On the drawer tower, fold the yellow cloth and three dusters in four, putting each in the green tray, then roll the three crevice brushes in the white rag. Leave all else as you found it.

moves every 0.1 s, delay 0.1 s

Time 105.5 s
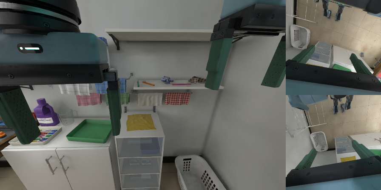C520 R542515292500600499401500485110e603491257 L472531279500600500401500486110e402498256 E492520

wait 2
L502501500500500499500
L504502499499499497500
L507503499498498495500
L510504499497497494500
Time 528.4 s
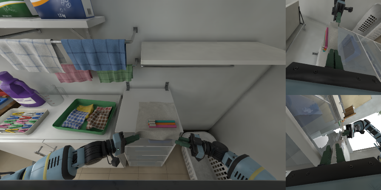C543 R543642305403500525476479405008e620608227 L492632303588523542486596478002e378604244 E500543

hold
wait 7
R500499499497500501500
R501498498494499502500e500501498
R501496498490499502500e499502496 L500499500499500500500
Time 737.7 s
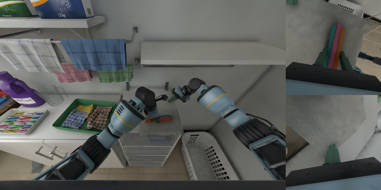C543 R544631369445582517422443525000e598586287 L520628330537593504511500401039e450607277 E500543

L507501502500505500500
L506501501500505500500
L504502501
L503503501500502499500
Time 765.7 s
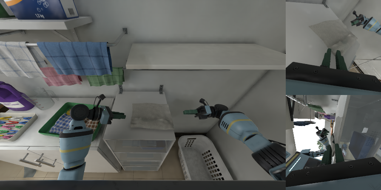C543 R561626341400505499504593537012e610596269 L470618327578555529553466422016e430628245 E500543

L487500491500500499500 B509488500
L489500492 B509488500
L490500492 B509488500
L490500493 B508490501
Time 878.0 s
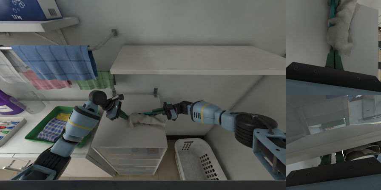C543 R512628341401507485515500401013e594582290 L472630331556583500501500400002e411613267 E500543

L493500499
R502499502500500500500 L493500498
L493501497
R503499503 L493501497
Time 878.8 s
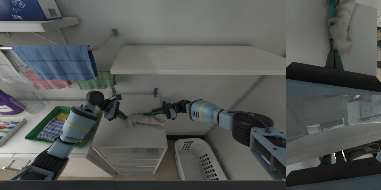C543 R511627341402507482518500402013e593582291 L470630331557582501501500400002e409613266 E500543

R502500501 L499500500
hold
hold
hold
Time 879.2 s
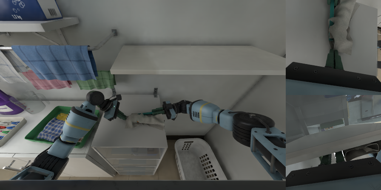C543 R511627340402507483517500402013e593582291 L470630331557582501501500400002e409613266 E500543

hold
hold
hold
hold
hold
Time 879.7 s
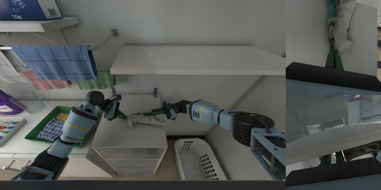C543 R511627340402507483517500402013e593582291 L470630331557582501501500400002e409613266 E500543

hold
hold
hold
hold
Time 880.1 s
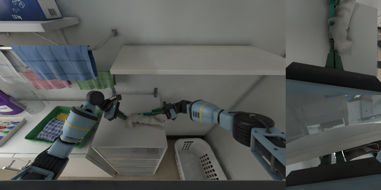C543 R511627340402507483517500402013e593582291 L470630331557582501501500400002e409613266 E500543

hold
hold
hold
hold
hold
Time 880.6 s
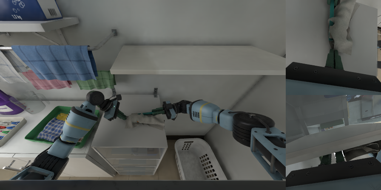C543 R511627340402507483517500402013e593582291 L470630331557582501501500400002e409613266 E500543

hold
hold
hold
hold
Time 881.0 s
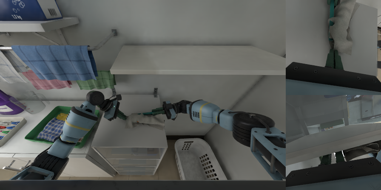C543 R511627340402507483517500402013e593582291 L470630331557582501501500400002e409613266 E500543

hold
hold
hold
hold
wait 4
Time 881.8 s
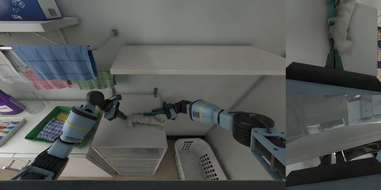C543 R511627340402507483517500402013e593582291 L470630331557582501501500400002e409613266 E500543

hold
hold
hold
hold
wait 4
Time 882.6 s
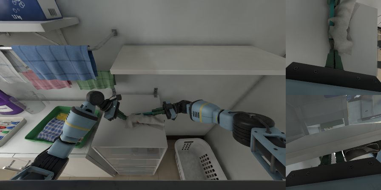C543 R511627340402507483517500402013e593582291 L470630331557582501501500400002e409613266 E500543

hold
hold
hold
hold
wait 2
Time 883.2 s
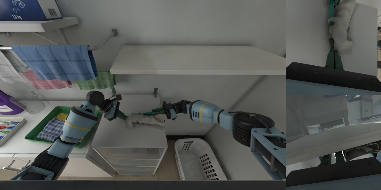C543 R511627340402507483517500402013e593582291 L470630331557582501501500400002e409613266 E500543

hold
hold
hold
hold
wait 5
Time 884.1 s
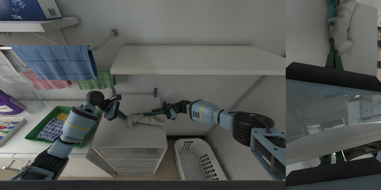C543 R511627340402507483517500402013e593582291 L470630331557582501501500400002e409613266 E500543

hold
hold
L499500500500500501500
R503501500502501501500
R503500501505501501500
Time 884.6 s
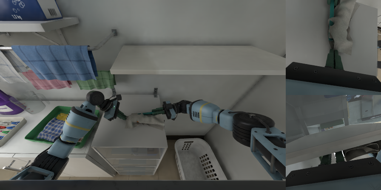C543 R511627340402507483517500402013e593582291 L470630331557582501501500400002e409613266 E500543

R503500501507500501500 L499501499
R502500501509500502500
R502500501510500502500
R502499501511500502500 L499500499
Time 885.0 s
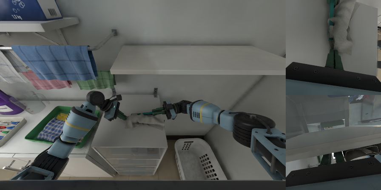C543 R512627340402507483518510402013e593583290 L470630331556583501501500400002e409613266 E500543

R502499502511500502500
R502500502511500502500 L499500499
R502499502511499502500 L499500499
R502499501512499502500
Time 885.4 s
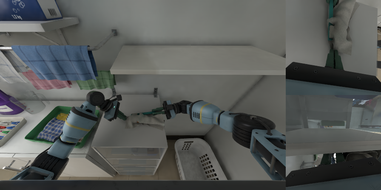C543 R512627341402507483518526405013e593583290 L470630330556583501501500400002e409614266 E500543

R502499501512500502500 L499500499
R503500501511500502500
R503499501511500502500 L500500498
R502499502511500502500
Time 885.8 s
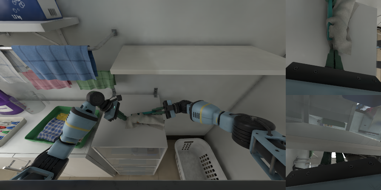C543 R512627341402506483518542411013e593584290 L470630330556583501501500400002e409614265 E500543

R502500502511500501500
R502500502511500501500 L499501499
R502499502512500502500
R503499501512500502500 L500500498
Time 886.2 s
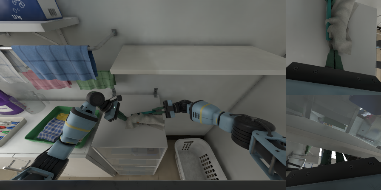C543 R512626341402507484517556419013e593585289 L471630329556583501501500400002e409614265 E500543

R503499502511501501500
R502500502511501501500 L499500498
R502500502511501501500 L499500498
R502500502511501501500 L499500498
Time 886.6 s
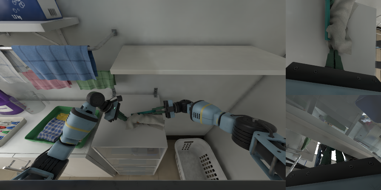C543 R512626342401507484516569430013e594585289 L471630329556583501501500400002e409614265 E500543

R503500503512501501500 L500500498
R503500503512501502500 L500501498
R503500503511502501500 L499501498
R503499503511502501500 L499500497
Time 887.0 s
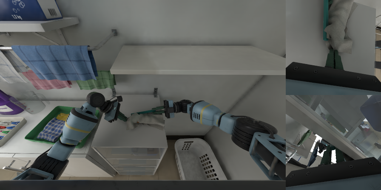C543 R511626342401507485514580442013e594586288 L471630328556583501501500400002e409614264 E500543

R503499504512502501500
R503500504512502501500 L499500497
R503500504511502501500e503499499 L499501497
R504500505511502501500 L499501497
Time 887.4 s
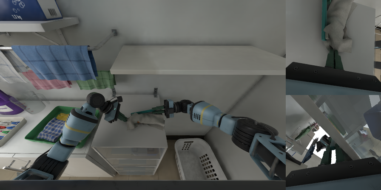C543 R511625342401507487512589456013e595587287 L472630328556583501501500400002e409615264 E500543

R504500505511502501500
R503500504510503501500 L499500497
R503500504508503501500
R504500504505502501500 L499500498
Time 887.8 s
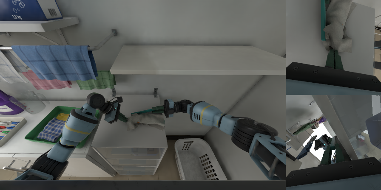C543 R511625343401506488510595470013e595587287 L472630327557582501502500400002e409615263 E500543

R504500504503502500500
hold
hold
hold
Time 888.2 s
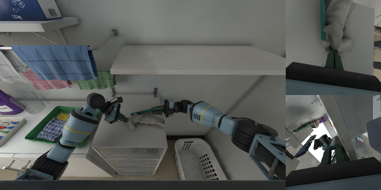C543 R511625343401506488509596475013e595588287 L472630327557582501502500400002e409615263 E500543

hold
hold
hold
hold
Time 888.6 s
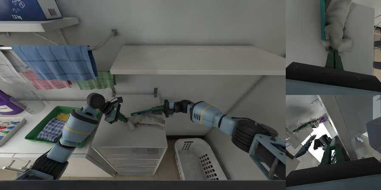C543 R511625343401506489509596475013e595588287 L472630327556583501502500400002e409615263 E500543

hold
hold
hold
hold
hold
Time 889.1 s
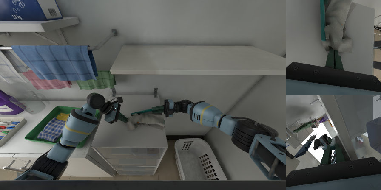C543 R511625343401506489509596475013e595588287 L472630327556583501502500400002e409615263 E500543

hold
hold
hold
hold
